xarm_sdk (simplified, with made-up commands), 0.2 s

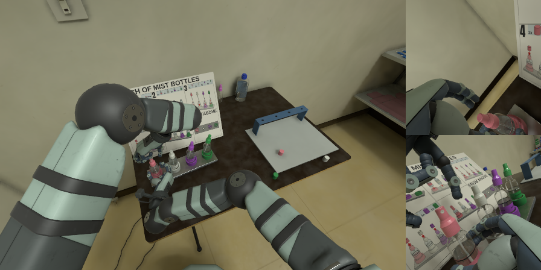R 496 181 56, 73 64 -24, 66 -75 0, 41, tips 13 12 104, 20 66 105, 5 66 105, -8 34 55. L 500 184 135, 0 0 -100, 32 -95 0, 48, tips 13 -9 104, 20 -70 106, 6 -70 105, -8 -34 56. Base. Head 0 48. Camera 133 1 661, 67 0 -75, 0 -100 0
right.set_servo_cartesian([495.8, 181.2, 55.5, 179.5, -75.9, 41.6])
right.set_gripper_position(435)
right.move_thumb(12.9, 12.0, 104.2)
right.move_index(20.3, 66.0, 105.1)
right.move_middle(5.2, 65.7, 105.0)
right.move_ring(-8.3, 33.7, 55.2)
left.set_servo_cartesian([499.5, 184.2, 135.3, -179.9, -0.3, 18.9])
left.set_gripper_position(510)
left.move_thumb(12.8, -9.1, 104.4)
left.move_index(19.5, -70.0, 105.6)
left.move_middle(5.7, -70.1, 105.4)
left.move_ring(-8.2, -33.6, 55.6)
base.move(0.0, 0.0, 0.0)
head.move(0.0, 48.0)

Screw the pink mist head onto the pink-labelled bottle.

right.set_servo_cartesian([496.7, 182.2, 55.5, 179.6, -75.9, 41.5])
right.set_gripper_position(248)
right.move_thumb(12.9, 22.2, 104.2)
right.move_index(20.3, 55.8, 105.1)
right.move_middle(5.2, 55.5, 105.0)
right.move_ring(-8.3, 33.7, 55.3)
left.set_servo_cartesian([496.5, 183.7, 121.9, -179.9, -0.2, 18.9])
left.set_gripper_position(328)
left.move_thumb(12.8, -19.3, 104.4)
left.move_index(19.5, -60.7, 105.7)
left.move_middle(5.7, -59.8, 105.4)
left.move_ring(-8.2, -33.6, 55.7)
base.move(0.0, 0.1, 0.0)
